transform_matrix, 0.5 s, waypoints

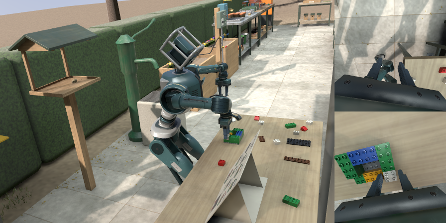R 316 -84 48, 0 0 -100, -15 -99 0, 43. L 233 425 133, -1 0 -100, 91 -42 -1, 45. Base. Camera 538 -1749 917, -31 87 -38, 95 29 -10
right matrix: 0.989 -0.150 0.001 0.316 -0.150 -0.989 0.002 -0.084 0.000 -0.002 -1.000 0.048; gripper: 0.043
left matrix: 0.415 0.910 -0.011 0.233 0.910 -0.415 -0.004 0.425 -0.008 -0.009 -1.000 0.133; gripper: 0.045
base: 0.000 0.000 0.000

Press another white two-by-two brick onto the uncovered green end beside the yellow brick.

right matrix: 0.914 -0.405 0.004 0.315 -0.405 -0.914 0.001 -0.158 0.003 -0.002 -1.000 0.100; gripper: 0.046
left matrix: 0.342 0.940 -0.012 0.311 0.940 -0.342 -0.005 0.362 -0.008 -0.009 -1.000 0.124
